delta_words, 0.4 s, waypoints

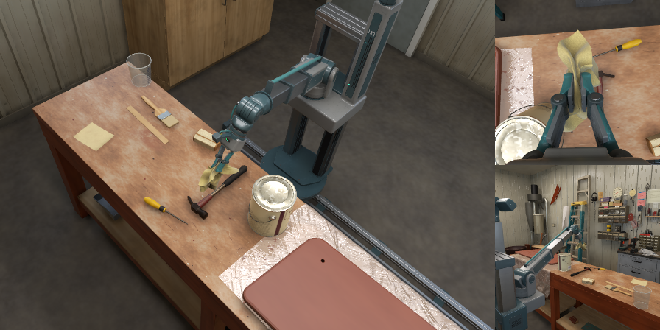R 8 1168 923, -40 83 -40, -70 1 72, 7. Base. Camera 2383, 7 78 62, 100 -9 0

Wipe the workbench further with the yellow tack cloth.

R left 91 down 18 away 75 cw 8 close 1 B500500500
